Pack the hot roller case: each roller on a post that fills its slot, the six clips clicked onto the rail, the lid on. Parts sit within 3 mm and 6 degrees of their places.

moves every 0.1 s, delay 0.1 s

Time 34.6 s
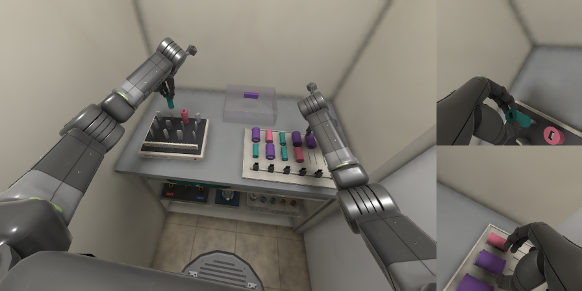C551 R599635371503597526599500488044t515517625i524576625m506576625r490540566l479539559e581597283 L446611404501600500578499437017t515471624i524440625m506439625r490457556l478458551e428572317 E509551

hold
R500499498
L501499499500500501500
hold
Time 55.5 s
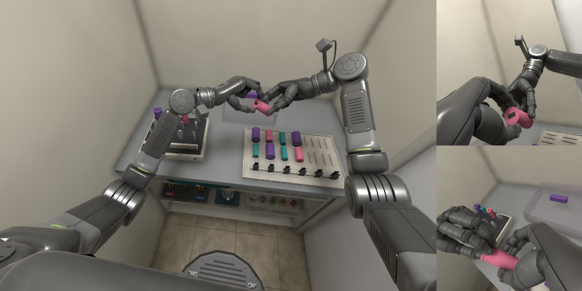C551 R537588358428556459472531591028t515525625i524568625m506569625r490543556l478541551e584590287 L528582358580560504449572452024t515475624i524436625m506437625r490460562l479461556e437611292 E509551

R505500500t500500499i500501500m500501500 L495496498t501482495i499510497m500509497r500500497l500500498
R509500501t500496500i500504500m500504500 L490492498l500500498
R514503502t500491500i499508500m500509500r500499502l500500503 L483486499
R517505502501499499500t500496500i499503500m500504500r500498506l500499503 L478484499499499500500r500499498l500499498
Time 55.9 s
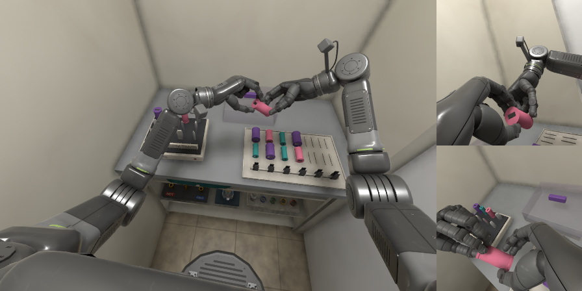C551 R540589359428556459472531591033t515523624i525571625m506571625r490543556l478541551e585590287 L526581357580560504449572452023t515475624i524436625m506437625r491460559l479461553e435610292 E509551

R514509501506496497500t500495500i499503500m500504500l501498506 L472491503496493502500
R508510499511492494500t500498500m500501500r500499503l500499503 L469501506493487504500
R502512498514489492500t500498500i500502500m500501500r500500502 L467508509492483506500r499499499l500499499
R500512497515488491500r500500502l500500502 L466508511491482507500
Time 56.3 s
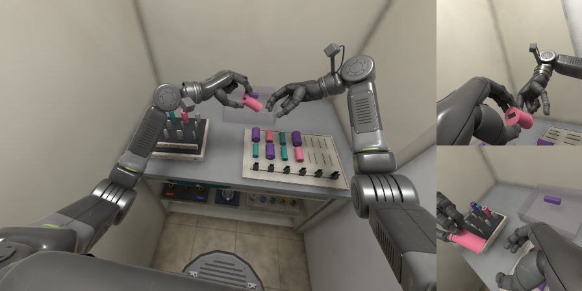C551 R545593359434563459468525591044t515517624i523575625m506577625r490540562l478540556e586589286 L515579359577563509452567443023t515475624i524437625m506437625r491460557l479460552e427610290 E509551

R500512497515488491500 L467509511491482507500
R502512497515488491500r500500502 L468509512490482507500t502481495i498510497r500498499l500499500
R502512498515488491500r500500502l501500502 L468509511491482506500t502482495i498509497
R502513497515488491500 L468508511491482506500t503481495i498510497
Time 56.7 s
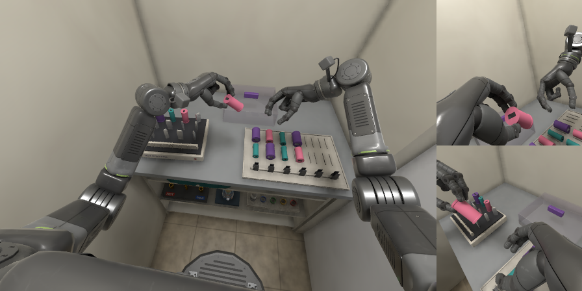C551 R546598359448577464455512589044t515517624i524576625m506577625r490540564l478540558e588590285 L503583364568571518462555425023t515475624i524437625m506437625r490458556l478458551e423610288 E509551

R502512497515488491500 L468509511491482507500t502482495
R502512496515488491500r500500501 L468509511490482507500t502481495e499499501
R502513497515488491500 L468509511490482507500t502482495
R502513496515488491500l500499500 L468508511491482507500t502479494m499509496
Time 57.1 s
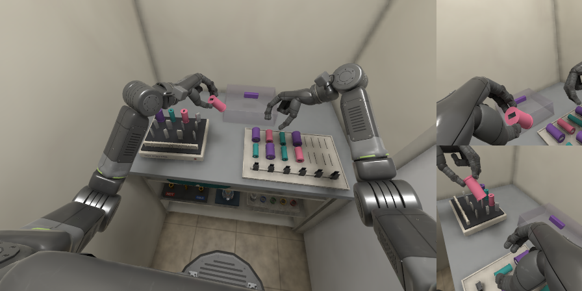C551 R547604359463589473443501582044t515517624i524576625m506577625r490540566l479540559e589592283 L490587369557579523477542412023t515475624i524436625m506437625r490457556l478458551e421610288 E509551

R502513496515488491500 L469508512491482507500t503477493i498512496m499510496
R502513496515488491500 L468508512491482507500t502482495i498510497m500508497
R502513496515488491500 L469509512491482507500t502480494i498511496m500509496
R502513496515488491500 L469509512491482507500t502482495i498510497m500508497
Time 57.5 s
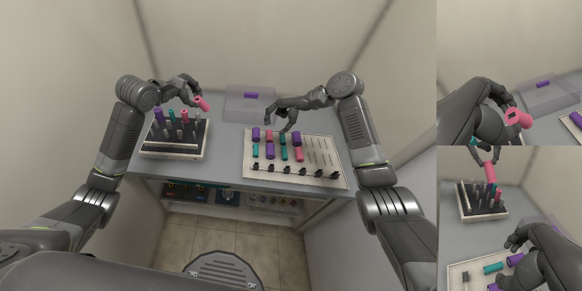C551 R548609358475596484432494573044t515517624i524576625m506577625r490540566l479539559e590594280 L479591373546585525493532405023t515475624i524436625m506437625r490457556l478458551e421609289 E509551

R502513496515488491500 L469509512491482507500t502481495
R502513496515488492500 L468509512491482507500
R502514496515488492500 L468509512491482507500t502482495i499510497
R502514496515488491500 L468509512490482507500
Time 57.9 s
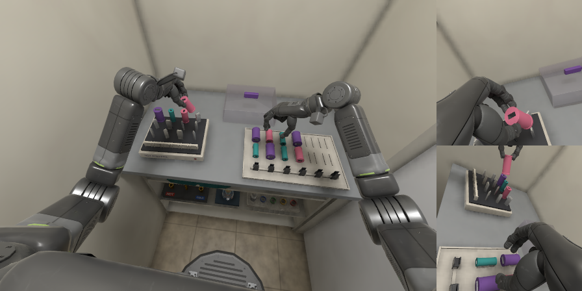C551 R550615358489599503419490558044t515517624i524576625m506577625r490540566l479539559e593598275 L465595379531592523516519403023t515475624i523436625m506437625r490457556l478458551e420605293 E509551

R503514495515488491500 L469509512490482507500t502481495i499511497
R503514495515488491500 L469509513491482507500t502482495i498510497
R503514495515488491500 L468508513491482507500
R503515496515488491500 L468509513491482507500
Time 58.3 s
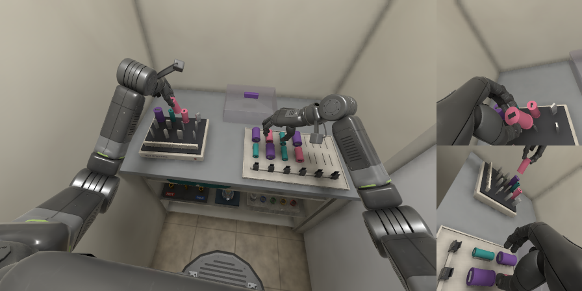C551 R551620357499598521410490542044t515517624i524576625m506577625r490540566l479539559e595602269 L453599384518597517537509408023t515475624i524436625m506437625r490457556l478458551e421601298 E509551

R503515496514488491500 L468509513491482507500t502481495i499511497
R502515496514488492500 L469509513491482507500t501482495
R503515495515487491500 L468509513491482506500
R503517496515488492500 L469511512491483506500t502480494i498512496m500509496
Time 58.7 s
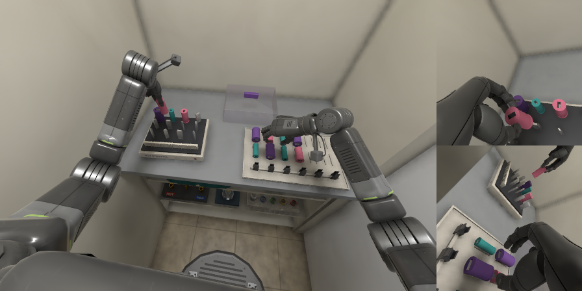C551 R552626357505592540404494526044t515517624i524576625m506577625r490540566l479539559e597604264 L440603389507599508558503418023t515475624i524436626m506437625r490457556l478458551e423596303 E509551

R503523496512490493500 L473519510493487505500t502477493i498513495m500510496
R502527497509493495500 L479524506496492504500t503475492i498514495m500511495
R502521498505496497500 L488519503t502478494i498512496m500510496
L494509500t502482495i498510497m500507497
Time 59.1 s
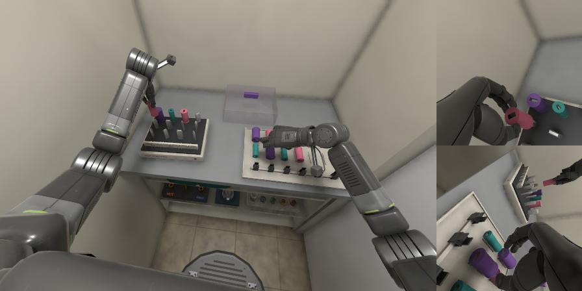C551 R553633356507585553401499514044t515517624i524576625m506577625r490540566l479539559e598606259 L431610392501600500569500427023t515475624i524437625m506437625r490457556l478458551e424594305 E509551

hold
hold
R500499499
hold
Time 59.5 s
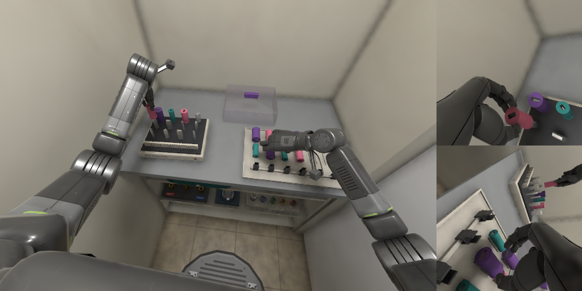C551 R554636356507584554401500513044t515517624i524576625m506577625r490540566l479539559e598607258 L430612392500600500569500428023t515475624i524437625m507437625r490457556l478458551e423594305 E509551

hold
L501498499
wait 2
R500511502 L500502498500499499500
R500523506 L499506498501498498500
R500530505 L499509498t503482495
R501524502 L499509498
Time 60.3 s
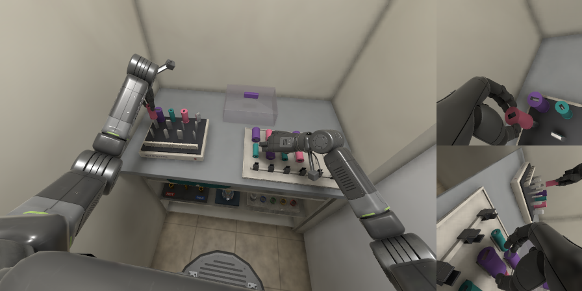C551 R553641358507584554401500513044t515517624i524576625m506577625r490540566l479539559e596608259 L430614392501600501570500429023t515475624i524437625m507437625r490457556l478458551e423596304 E509551

R500516499 L500508499
R500509499t500503500i500497500m500497500 L500509498
R500504499t500505500i500495500m500495500 L500514499
Ri500495500m500495500 L500521499
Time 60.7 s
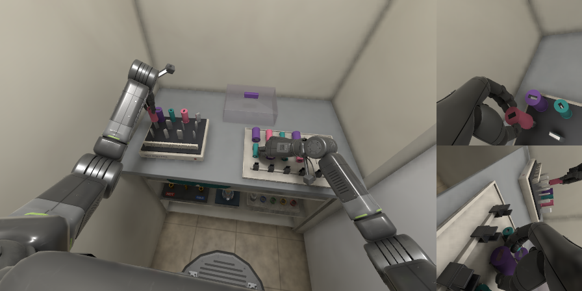C551 R554648358507584554401500513042t515518624i524575625m506575625r490540566l479539559e595610258 L430618392502600501571500429023t515475624i524436625m507437625r490457556l478458551e423597302 E509551

Rt500504500i500495500m500495500 L500524499
Rt500504500i500499500m500495500 L500523499
Ri500498499m500498499 L500518499
Rt501513497i499493498m500494498r500500498l500501498 L501512499t502486497i498508498m499506499e498501498
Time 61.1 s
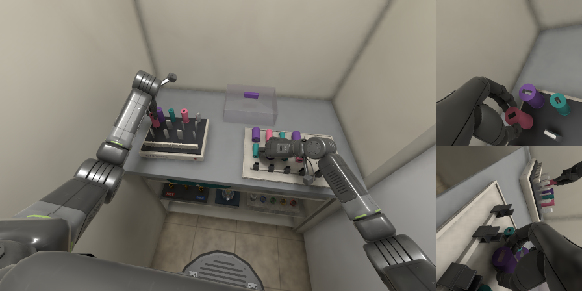C551 R554648358507584554401500513035t515521625i524572626m506571626r490540566l479539559e595610258 L430627392502600501571500429023t515475624i524436625m507437625r490457556l478458551e424600300 E509551

Rt502522494i499489497m500490496r500500497l501500497 L501505498t501495499i499503499m500502499e498500499
R501497499t502525492i499488497m499489496 L501501497t500501500i500499500m500499500
R500487499t502525493i499486497m499487496r500500497l501501497 L502498497t500501500
R499475499r500500497l501500497 L503496496
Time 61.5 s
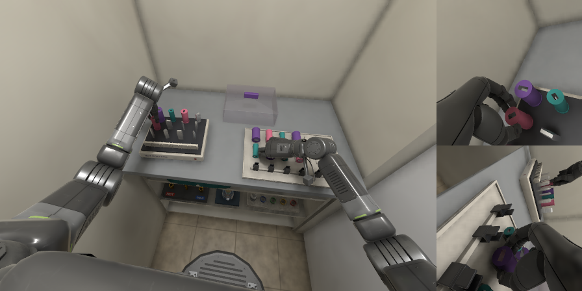C551 R554648358507584554401500513032t516524624i524571625m506571625r490540563l479539557e595609258 L430629392502600501571500429026t515476624i524435626m507435625r490457556l478458551e423600300 E509551

R493467500503498500500 L504484497
R486468501506495500500r500500497l500500498 L507473497499502498500t500504500i500497500m500497500
R479474502510492499500 L517468496498507494500t500509500i499489499m500489499r500502503l500500502
R475480502512490499500 L527473494496512490500t500508500i499487498m500487498r500502506l501502505
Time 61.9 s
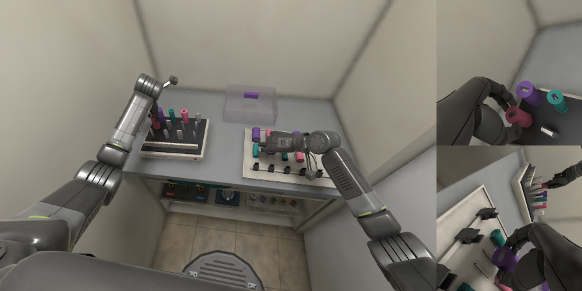C551 R550637359505581558400500509031t515523624i524570625m506570625r491540560l479539554e596608259 L432624391503600500570498428031t515478624i524432626m507432626r490457556l478458551e424599301 E509551

R473485503513490499500i498487497r499501498l500501498 L533481494495515488500t500504500i499492499m500491499r500501504l500501503
R472486504513489500500 L535484495494516488500i500499500m500498500r500500503l501502505
R472487504513489499500 L535486495494515488500r500500502l500501504
R472486504514489499500r500501498l500501499 L535486495494515487500
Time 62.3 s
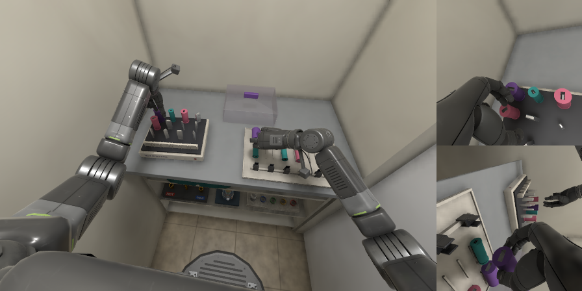C551 R541632361499572569400501498031t515523624i524570625m506570625r490541558l479540552e594609261 L442617389515599493556486418048t515484624i523421625m507421625r490459561l478460555e426597303 E509551

R472486504514490499500 L534487495494515487500r500500502
R473486504513490500500 L535486495494516487500r500500502l501500501
R473486504513489499500 L535487494495515488500r500500502
R473487504513489499500r500502499 L535486494495515487500r500500502
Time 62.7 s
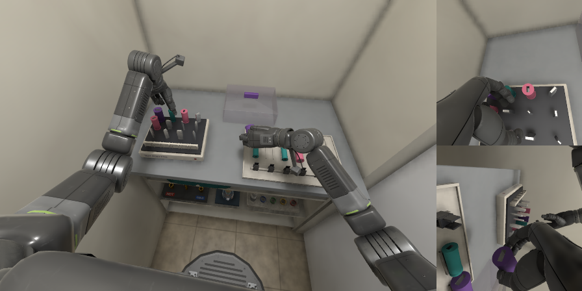C551 R530626363489559580401503484031t515523624i524570625m506570625r490542556l478541551e591609262 L456612387529594481536471411046t515484624i524423625m507422625r490459564l478461559e431595306 E509551

R472487504513489499500 L535487494494515487500
R473487504513490500500 L535486495494515487500r500501501
R472486504513489499500 L536487495494515487500
R473486505513490499500 L536487495495515487500e510484511
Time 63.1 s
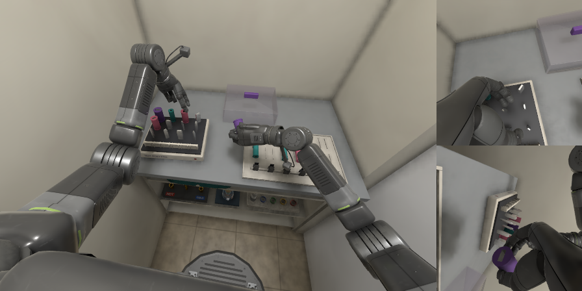C551 R518621366477543587405509470031t515523624i524570625m506570625r490543555l478541551e586609266 L471607385540585466509460409046t515484624i524423625m507422625r490460566l479461559e438590311 E509551

R473486505513489499500 L535487495495515488500e507482511
R473487505513489499500 L535487495495515488500e506480512
R472486505514489499500 L536487495495515487500e508478512
R474487504513490500500 L534488494495514488500e507478511
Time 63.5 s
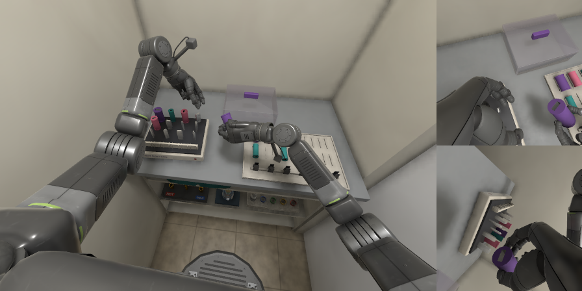C551 R508615368465529589410516459031t515523624i524570625m506570625r490543555l478541551e581609271 L485602383544576452484454413046t515484624i524423625m507422625r490460566l479461559e441583315 E509551

R483491502509494500500 L523491496496509492500e504482508
R493495500 L510495497498504496500e502491504
hold
hold
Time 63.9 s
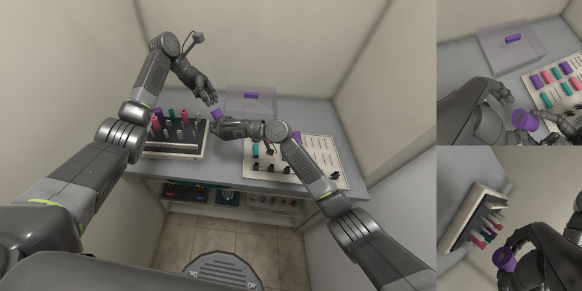C551 R501612369459520589413521455031t515523624i524570625m506570625r490543555l478541551e578608272 L493599381545569444470452417046t515484624i524423625m507422625r490460566l479461559e442579316 E509551

hold
hold
L504506494t500498500i500501500m500502500
R500499499 L508513490500500501500t500495500i500502500e495511495
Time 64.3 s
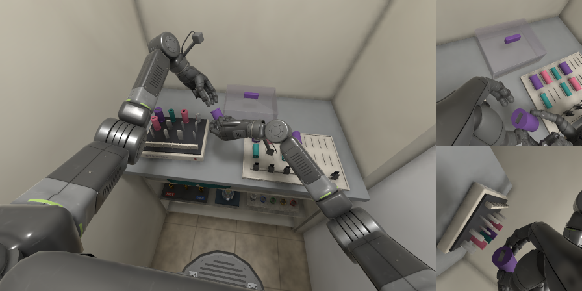C551 R501613369459520589413521455031t515523624i524570625m506570625r490543555l478541551e578608272 L493600381546569444470452417046t515484624i524423625m507423625r490460566l479461559e442580316 E509551

Rt501525493m500488496 L510516487t500498500e494513494
L508511489t500494500i500503500m499503500
L505505493t500501500i500501500m500501500
hold
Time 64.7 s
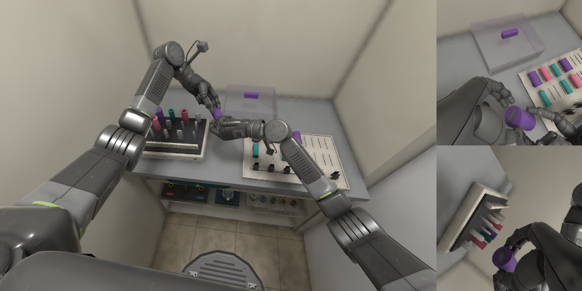C551 R501612369459520589413521455031t515523624i524570625m506570625r490543555l478541551e578608272 L496605377545569444471452417038t515479624i524426625m506426625r490460566l479461559e440584314 E509551

L501500498i500499500m500499500
Lt500497500i500502500m500502500
Lt500495500i500504500m500505500
hold
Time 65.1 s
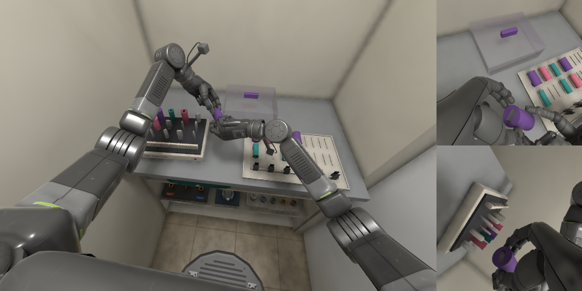C551 R501612369459520589413521455031t515523624i524570625m506570625r490543555l478541551e578608272 L496605377545569444471452417039t515480624i524426625m506426625r490460566l479461559e440584314 E509551

L500498499t500501500i500504500m500505500
Lt500501500i500504500m500499500
Li500504500m500499500
Li500499500m500501500
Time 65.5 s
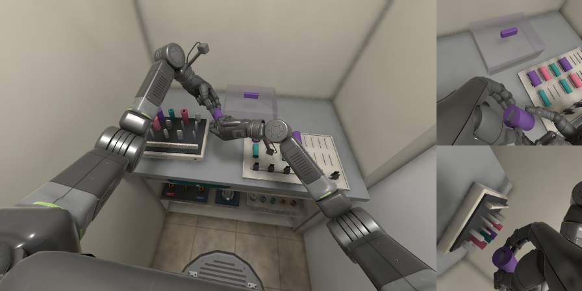C551 R501612369459520589413521455031t515523624i524570625m506570625r490543555l478541551e578608272 L496605377545569444471452417035t515480625i524431625m507429625r490460566l479461559e440584314 E509551

Lt501490498i499503499m500505499r500500499l500500499
Lt501484497i499506499m499508498r500500497l500500497
Lt501486497
Rt502519495i499490498m500491497 Lt501485497i499507498m500507498r500500497
Rt500507499i500497499m500497499 Lt501483496i499509497m500509497r500500497l501499498
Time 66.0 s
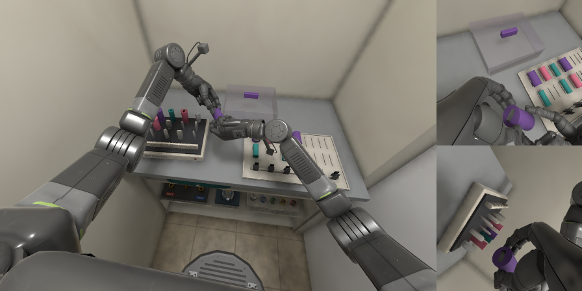C551 R501612369459520589413521455031t515523624i524570625m506570625r490543555l478541551e578608272 L496605377545569444471452417032t515478624i524431625m506431625r490460563l479461557e440584314 E509551

R501500498t500499500i500501500m500501500 Ll501499498
Rt500499500i500501500m500501500 Lt502481496i499510498m500510497r500500497l501499498
R502501497 L500498499t502480495r500500497l500500498
R504502494i500501500 L498495502l500500498
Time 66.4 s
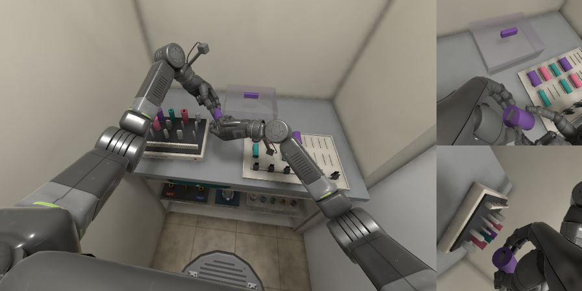C551 R501613369459520589413521455035t514521624i524571625m507572625r490543555l478541551e579609272 L496605377545569444471452417031t515478624i524432625m507431625r490460560l479460554e440584314 E509551

R506503490t500497500i500504500m500504500 L495490505t502479495r500499498l500500498
R509506486t501491500i500509500m500509500r500498504l500500503 L491484510i499510497m499511496
R511509484499500500500t501497500i500502500m500503500l500499503 L488482513501500501500t502478494l500499499
R516510487494504500500t501501500m500499500r500498507l501498506 L488487514504498504500i498511497r499499499l500499499
